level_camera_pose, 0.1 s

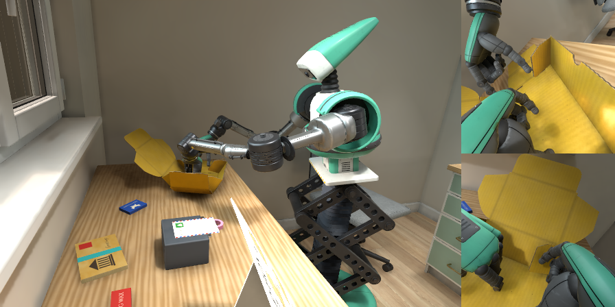R -128 435 1191, -3 91 -40, -100 0 8, 56, tips 14 -2 125, 15 95 125, 6 44 74, -10 40 66, -22 39 59. L -120 479 1083, 0 100 0, -5 0 -100, 40, tips 15 -10 124, 16 -87 125, 6 -44 73, -10 -41 64, -22 -39 59. Base. Camera 495, 1 31 95, 100 -5 0
R468609548497591460400500508056t500500500i500500500m500500500r500500500l500500500 L470620521500600500495500400040t500500500i500500500m500500500r500500500l500500500 B500500500

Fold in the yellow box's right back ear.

R469609560497591460400501508057t501500500m500500499r499500500 L470623520501600500495500400048t500506500i500496500r500500499
